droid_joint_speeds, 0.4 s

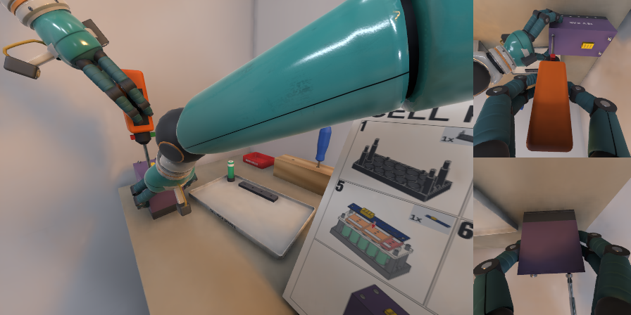R joints 100 -10 -95 62 64 -28 -52, 369 379 54, 20 68 -71, -96 28 0, 74, tips 0 -48 145, 12 43 146, -12 43 146. L joints 137 12 119 139 96 86 -46, 347 384 245, 51 -16 -84, 30 95 0, 35, tips 0 26 145, 12 -27 146, -12 -27 146. Torso joints 472. Base. Head 33 20. Camera 185 50 264, 79 51 -34, 54 -84 0

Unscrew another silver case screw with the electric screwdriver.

[0.00, 0.00, 0.00, 0.00, 0.00, 0.00, 0.00, 0.54, 0.000, 0.000, 0.000, 0.000, 0.000, 0.000, 0.000, 0.000, 0.000, 0.00, 0.00, 0.00, 0.00, 0.00, 0.00, 0.00, 0.84, 0.000, -0.001, -0.004, 0.000, -0.004, 0.002, 0.000, 0.000, 0.000, 0.000, 0.000, 0.000, 0.000, 0.00, 0.00]
